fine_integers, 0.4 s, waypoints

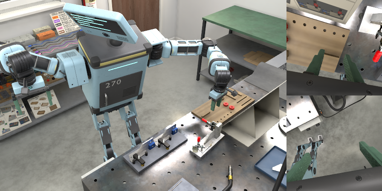R 337 -482 425, 0 0 -100, 0 -100 0, 110. L 421 435 119, -5 -1 -100, 24 -97 0, 44. Base. Camera 1329 -505 1125, -71 37 -59, 48 88 -2
33654,-48163,42540,-31398,-7,-10,11000,42111,43511,11934,31147,3852,-744,4416,0,0,0

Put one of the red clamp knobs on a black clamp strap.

33662,-48169,42550,-31405,-6,-7,11000,39814,59206,7958,31167,4124,2,4416,-5,-4,0
